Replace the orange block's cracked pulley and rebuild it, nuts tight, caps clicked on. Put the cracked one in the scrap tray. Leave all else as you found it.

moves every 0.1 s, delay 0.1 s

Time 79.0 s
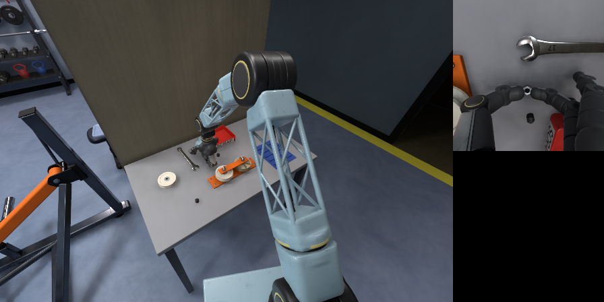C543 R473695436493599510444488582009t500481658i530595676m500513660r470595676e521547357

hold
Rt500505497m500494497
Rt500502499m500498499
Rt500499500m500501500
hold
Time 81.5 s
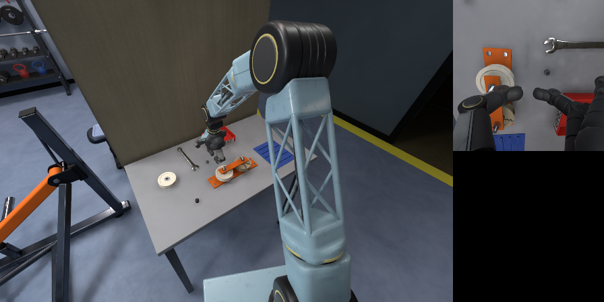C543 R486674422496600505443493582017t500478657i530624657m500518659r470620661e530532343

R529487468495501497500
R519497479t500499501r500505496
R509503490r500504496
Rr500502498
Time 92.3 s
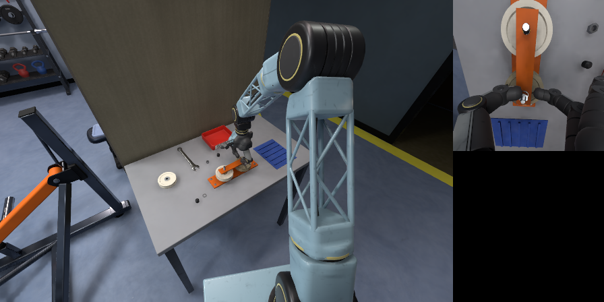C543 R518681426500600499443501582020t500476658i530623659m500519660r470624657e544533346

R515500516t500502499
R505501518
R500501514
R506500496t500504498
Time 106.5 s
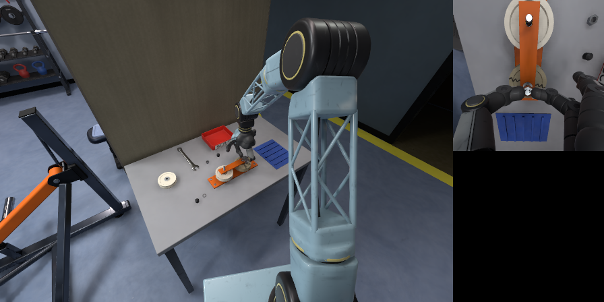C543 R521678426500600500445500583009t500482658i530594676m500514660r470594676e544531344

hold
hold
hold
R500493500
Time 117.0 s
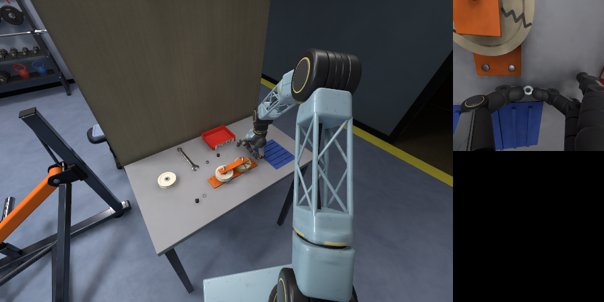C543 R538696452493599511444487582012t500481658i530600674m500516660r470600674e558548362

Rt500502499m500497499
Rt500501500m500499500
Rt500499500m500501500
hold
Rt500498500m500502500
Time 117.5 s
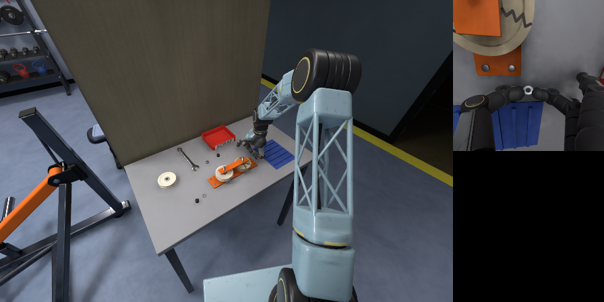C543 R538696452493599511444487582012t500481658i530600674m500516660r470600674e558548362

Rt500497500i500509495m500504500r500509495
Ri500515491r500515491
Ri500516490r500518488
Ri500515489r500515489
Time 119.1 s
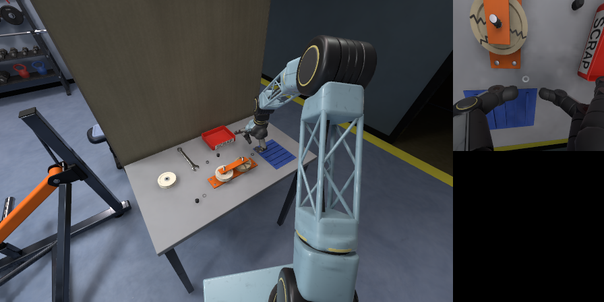C543 R536678450493599511444487582038t500469658i530625657m500530660r470625657e557540354

R463483458495500497500
R461494455495500497500
R461499454495500497500
R462499455495500497500
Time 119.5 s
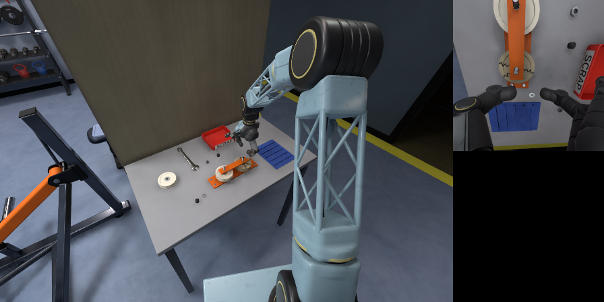C543 R522672433496600505444494583041t500466658i530625657m500531660r470625657e549531344

R468499462496500497500
R476500472497500498500
R487500485
R496500494498499500500
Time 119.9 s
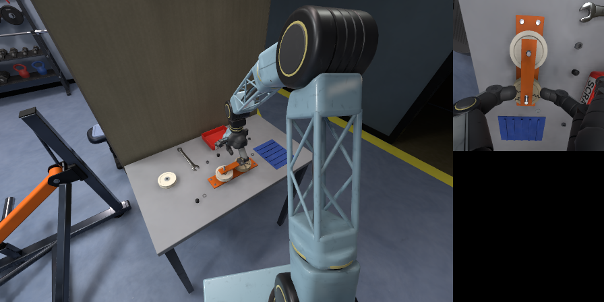C543 R510672419500600501444499583042t500466658i530625657m500531660r470625657e541526337

hold
hold
hold
hold
hold
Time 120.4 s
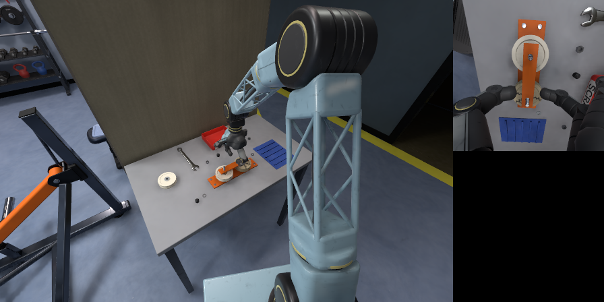C543 R510671418500600500443500582042t500466658i530625657m500531660r470625657e540526337

R499510501
R498521501
R499526501
R499524500
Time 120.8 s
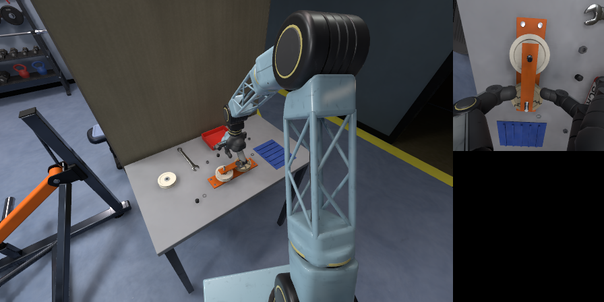C543 R509677418500600499443501582042t500466658i530625657m500531660r470625657e540528339

R500520500
R500518500
R500511500
hold
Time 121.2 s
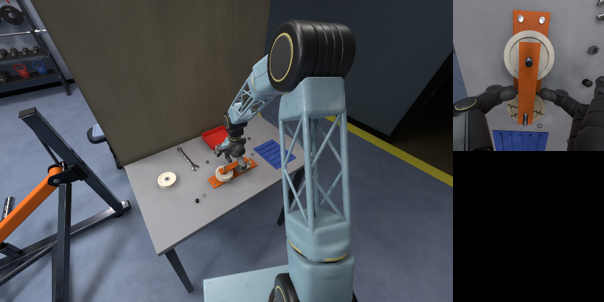C543 R509685418500600499443501582042t500466658i530625657m500531660r470625657e538532344

hold
Rt500504500m500498500
Rt500507500m500495500
Rm500495500
Rm500495500
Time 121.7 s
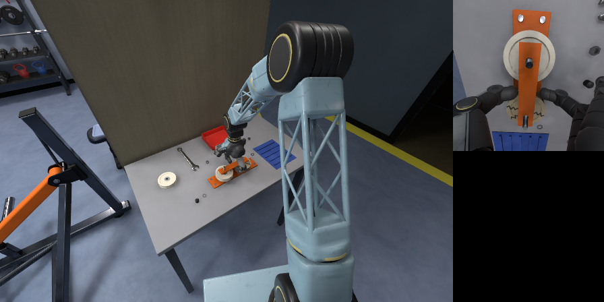C543 R509685418500600500443500582039t500468658i530625657m500530660r470625657e538532345

Rt500498500m500495500
Rm500495500
Rm500495500
Rt500502499i500499501m500496498
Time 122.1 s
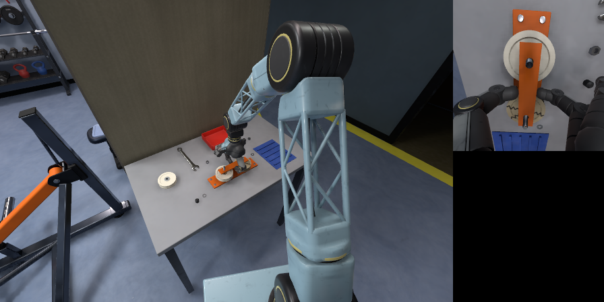C543 R509685419500600500443500582030t500470658i530625657m500523661r470625657e538532345

Rt500508497i500494505m500490495r500496503
Rt500512495i500493506m500484491r500492506
Rt500512495i500492506m500483491r500493506
Rt500513495i500492506m500482491r500492506
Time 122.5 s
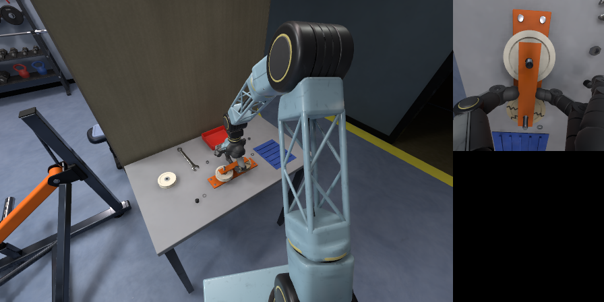C543 R509686418500600500443500582026t500472657i530619661m500521659r470619661e538532345

Ri500492506r500492506
Ri500492505r500492506
Ri500492505r500492505
R500498500i500492505m500481491r500492505
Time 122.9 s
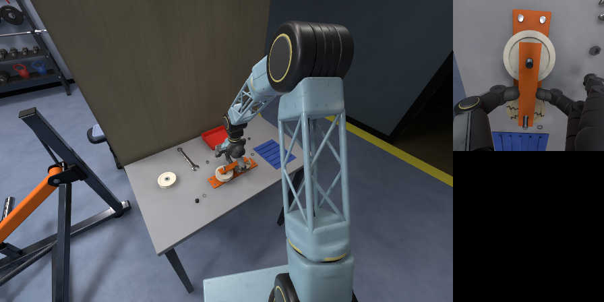C543 R509686418500600500443500582026t500472658i530610668m500521660r470611668e538532345

R500490500i500492505r500492505
R500481500i500492505r500492504
R500474500i500492504r500494503
R503472501500502500500
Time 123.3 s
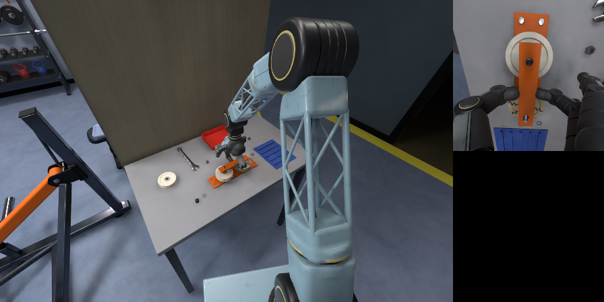C543 R509681418500600500443500582026t500472658i530601674m500522660r470601674e539531343

R515477508501510500500i500496502r500496502
R530484516501520501500
R544495524501529501500
R553504527502534501500
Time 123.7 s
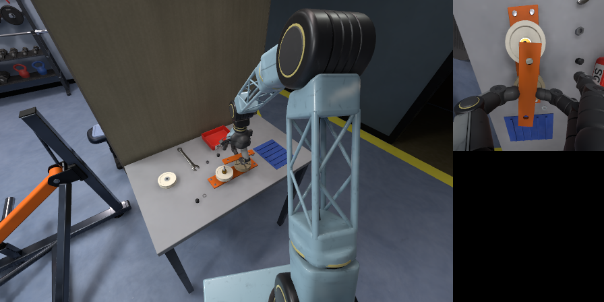C543 R517673423499600501460499592026t500472658i530596676m500522660r470597676e541527338

R556509529502536500500
R556509529503536500500e511512516
R556509530503536499500e509514517
R556509529503537499500e506515518
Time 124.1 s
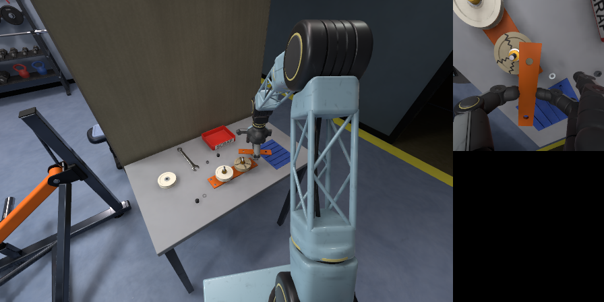C543 R540676435500600504510496599026t500472658i530596676m500522660r470596676e545531344

R555509529503537498500e503517521
R555509529503536498500
R555510529503535498500
R553510527502534498500
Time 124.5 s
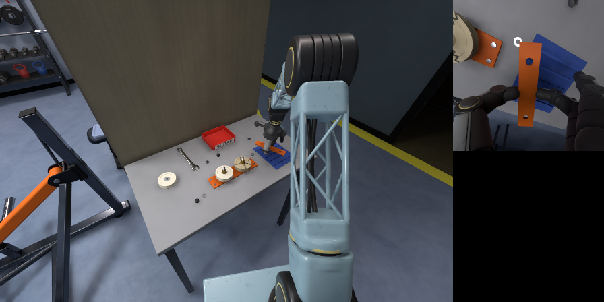C543 R563680447504600506558493581026t500472658i530595676m500522660r470596676e548538352

R540511521502526498500
R524512513501516498500
R510508505501507498500
hold
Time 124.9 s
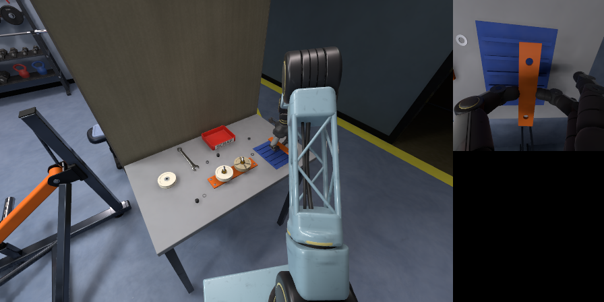C543 R577685455508600505581491557026t500473658i530595676m500522660r470596676e549547361

R500499500
hold
hold
hold
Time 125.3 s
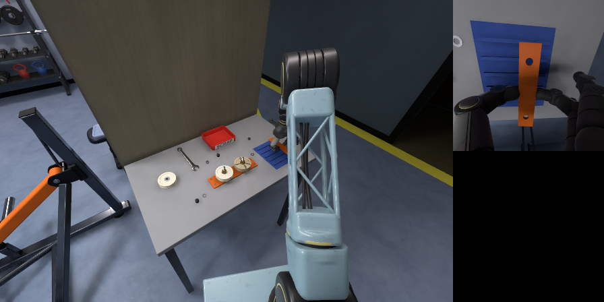C543 R577685455509599506582490557026t500473658i530595676m500522660r470596676e548548362

hold
R500507499
R500515499
R499519498
R499517499
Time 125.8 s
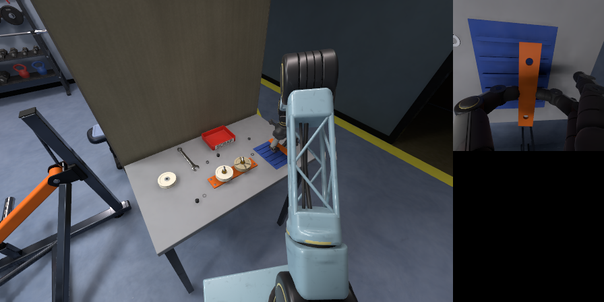C543 R577688455509599506582490557026t500473658i530595676m500522660r470596676e548549363

R500514499
R500512499
R500507499
R500501500
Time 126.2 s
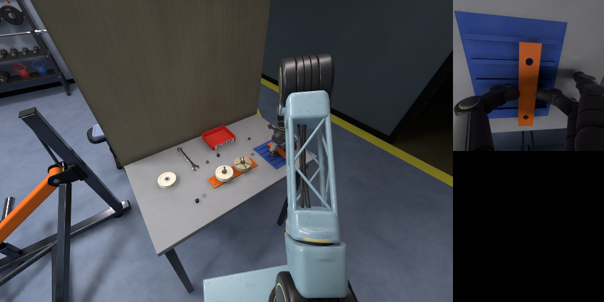C543 R577695455509599506582490557026t500473658i530595676m500522660r470596676e548552365

hold
hold
R500500500t500506498m500490496r500499500
Rt500500499m500499500r500501500
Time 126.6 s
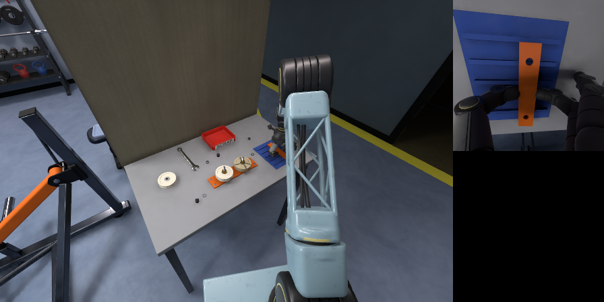C543 R577696455509599506581490557026t500473658i530596676m500522660r470596676e548552366

Rt500499500m500500499r500501500
Rt500499500m500500499
Rt500499500m500500499r500499500
Rt500498500
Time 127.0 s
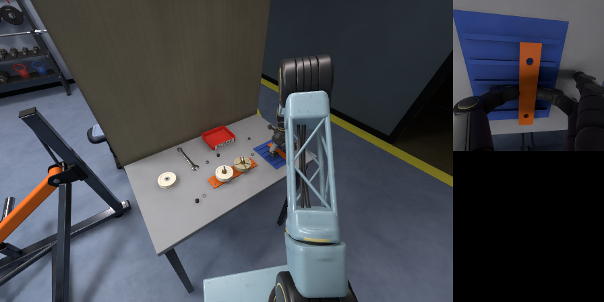C543 R577696455509599506581490557030t500471658i530596676m500524661r470596676e548552366

Rt500494500i500502499m500504499r500501499
Rt500491500i500507496m500509499r500515492
Rt500491501i500522487m500509499r500519489
Rt500492501i500521487m500505500r500518489
Ri500516489m500501500r500513491
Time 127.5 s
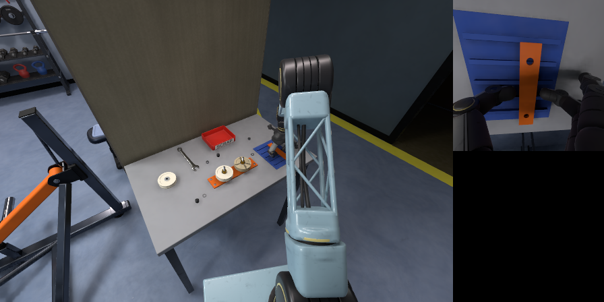C543 R577696455509599506582490557044t500464657i530609669m500532660r470611668e548552366

Ri500507494m500499500r500511491
Ri500509492
Rt500499501i500510491
Ri500509492r500505496
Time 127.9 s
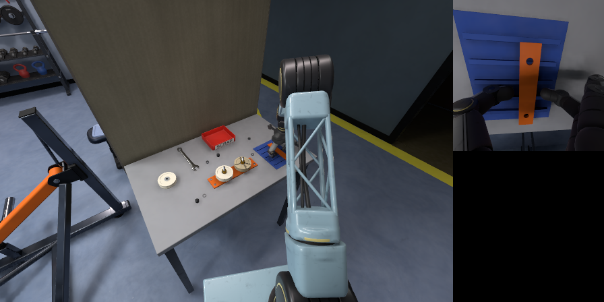C543 R577696455508599506582490557047t500462657i530618663m500532660r470621661e549552366

Rt500500501i500505496
Ri500505496
Rt500501501i500503497
Ri500501499
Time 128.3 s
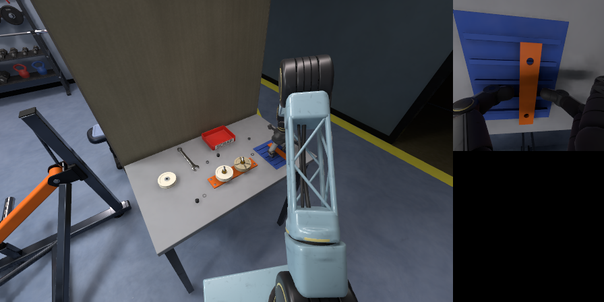C543 R577695455508599506582490557046t500462658i530624657m500532660r470625657e549552366

Ri500501499
Rt500501501i500503497
Ri500503497
Rt500501501
R501495500t500503500i500502498m500497500
R501486500t500505500m500495500
R494476497500495500500
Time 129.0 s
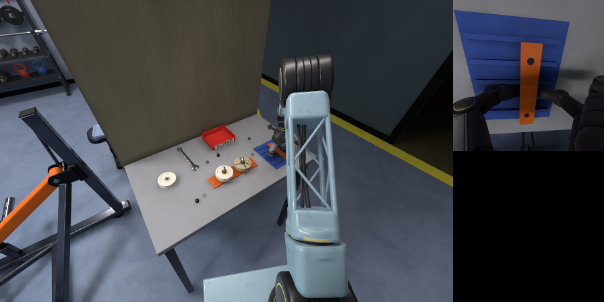C543 R577695455508600506582490557044t500464658i530623659m500531660r470625657e549552365

R482470491500485501500m500496500
R468472484499474501500t500505499
R457478478498466502500t500502499i500502498m500498499r500499501
R450484475497461502500t500506498i500499500m500492497r500495504
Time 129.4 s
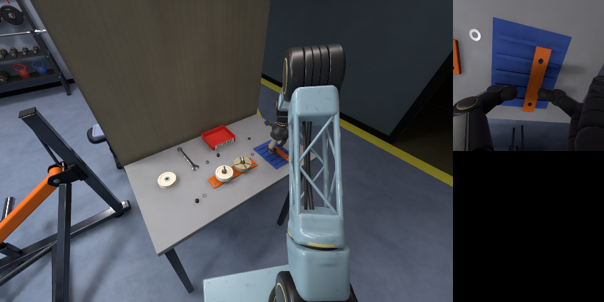C543 R570684452506600507569490572035t500468658i530622659m500526660r470625657e548544358

R449486474497459502500t500502500i500503497m500499500r500499500
R448486474497458501500t500502500i500503497m500497500r500499500
R448486475496459501500i500503497m500504502r500503497
R448486475496459501500i500503497
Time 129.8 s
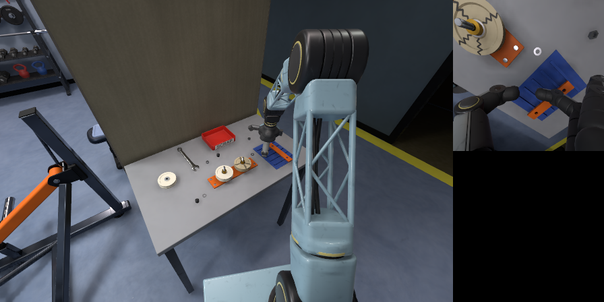C543 R553679442502600506526493596027t500472657i530619662m500523659r470622659e549535348

R448486474496459500500i500503497
R451487476497462500500i500503497
R457488480497467500500i500503497
R471492486498477500500
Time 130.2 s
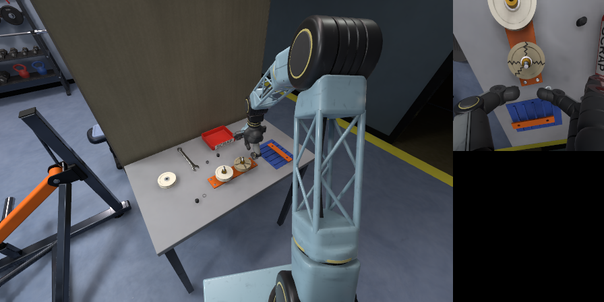C543 R529672430500600502462498592030t500472657i530617663m500526660r470624657e547529342

R487496493499489500500i500505496
Rt500500501
hold
Ri500505496
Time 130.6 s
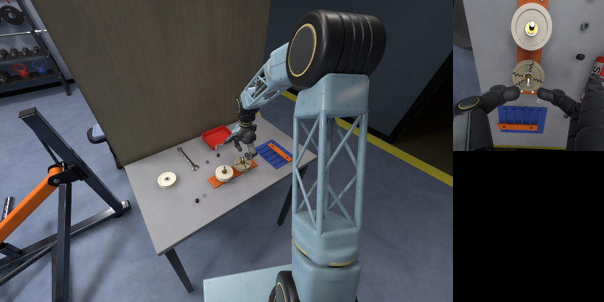C543 R521670426500600501443500582030t500472657i530618663m500526660r470624657e546528340

Ri500505496
R500500500
hold
hold
R500507500i500502498
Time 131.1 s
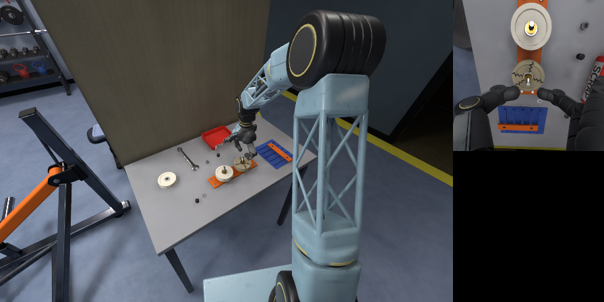C543 R521670426500600500444500583030t500472658i530623659m500526660r470624657e546528340

R500514500
R500518500
R500517501i500503497
R500517500
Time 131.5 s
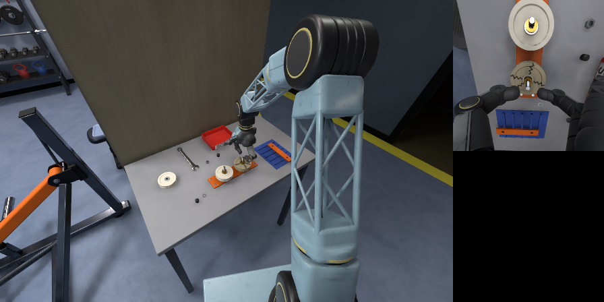C543 R521676426500600500444500583030t500472658i530623659m500526660r470624657e546530342

R499518500
R499517500
R500516500
R501509500
